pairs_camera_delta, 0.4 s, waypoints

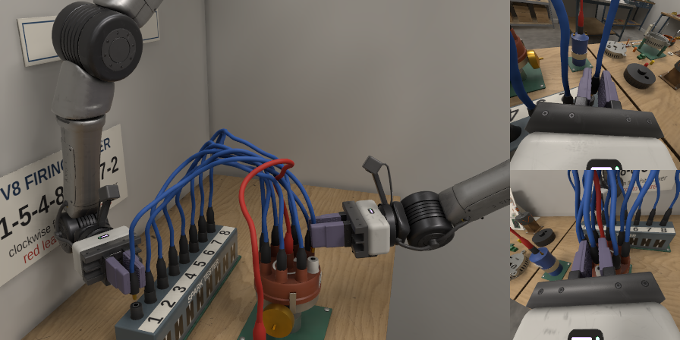R 100 99 768, -100 10 0, -3 -35 94, 14. L -188 162 727, 66 34 -66, -75 24 -62, 14. Base. Camera 560, 0 -94 -35

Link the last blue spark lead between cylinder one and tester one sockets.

R: position x=+0 y=+14 z=+4 rotation rx=+0.0 ry=-0.2 rz=+0.5 grip=-14 | L: position x=+1 y=+12 z=+3 grip=-14 | base forward=+0 left=+0 turn_left=+0.0
